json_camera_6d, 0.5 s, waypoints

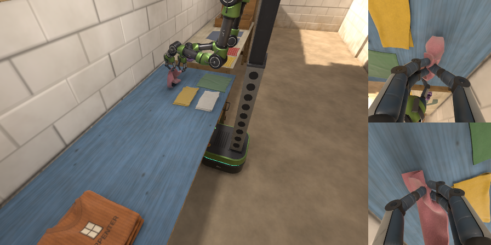R -19 -484 1744, -1 74 68, 79 42 -44, 0, tips 0 -14 145, 12 3 147, -12 2 147. L -107 -454 1584, 10 52 85, -95 -22 24, 0, tips 0 9 145, 12 -7 147, -12 -7 147. Base. Camera 1725, -2 -75 -67
{"right": {"position": [-0.019, -0.484, 1.744], "rotation": [0.613, -0.527, 0.588, 0.790, 0.422, -0.445], "gripper": 0.000, "thumb": [0.000, -0.014, 0.145], "index": [0.012, 0.003, 0.147], "middle": [-0.012, 0.002, 0.147]}, "left": {"position": [-0.107, -0.454, 1.584], "rotation": [-0.310, 0.826, -0.470, -0.946, -0.218, 0.241], "gripper": 0.000, "thumb": [0.000, 0.009, 0.145], "index": [0.012, -0.007, 0.147], "middle": [-0.012, -0.007, 0.147]}, "base": [0.000, 0.000, 0.000]}

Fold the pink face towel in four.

{"right": {"position": [-0.023, -0.561, 1.707], "rotation": [0.494, -0.575, 0.652, 0.867, 0.382, -0.320], "gripper": 0.000, "thumb": [0.000, -0.004, 0.141], "index": [0.012, -0.006, 0.143], "middle": [-0.012, -0.006, 0.143]}, "left": {"position": [-0.108, -0.466, 1.545], "rotation": [-0.347, 0.730, -0.589, -0.938, -0.276, 0.210], "gripper": 0.000, "thumb": [0.000, 0.000, 0.141], "index": [0.012, 0.001, 0.143], "middle": [-0.012, 0.002, 0.143]}, "base": [0.000, 0.000, 0.000]}
